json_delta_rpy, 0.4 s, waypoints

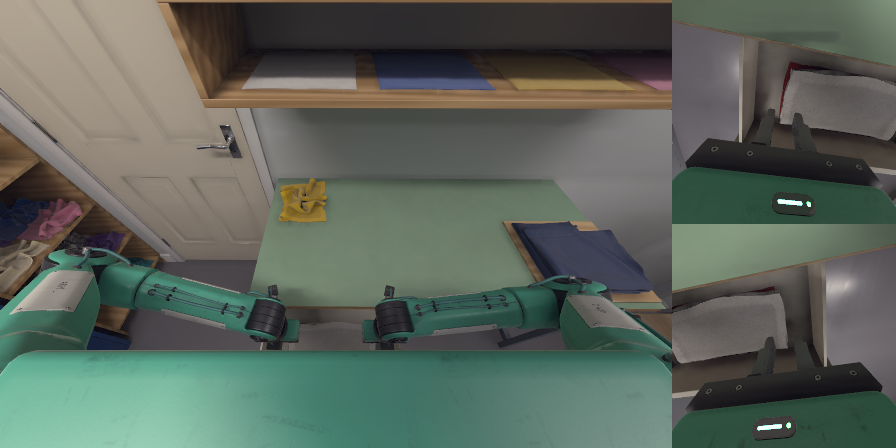R 264 -124 807, 1 0 -100, -1 -100 0, 27. L 266 152 807, 0 0 -100, -1 -100 0, 27. Base. Head 0 52. Camera 129 0 1526, 61 0 -79, 0 -100 0

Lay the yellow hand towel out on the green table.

{"right": {"position": {"x": 3.0, "y": 2.0, "z": 18.3}, "rotation": {"roll": -0.1, "pitch": 0.1, "yaw": 2.5}, "grip": 0.27}, "left": {"position": {"x": 3.4, "y": 1.7, "z": 19.1}, "rotation": {"roll": 0.1, "pitch": 0.1, "yaw": -2.5}, "grip": 0.27}, "base": {"forward": 0.0, "left": 0.1, "turn_left": 0.0}}
